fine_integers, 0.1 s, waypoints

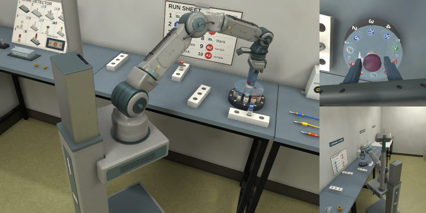R 692 -70 968, 0 0 -100, 59 81 0, 46. Base. Camera -390 -806 1651, 49 66 -57, 82 -57 5
69210,-7025,96805,-9754,-29842,27,4640,0,0,0

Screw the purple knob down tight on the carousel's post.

69233,-6942,96872,-9930,-29776,21,640,-1,3,-8
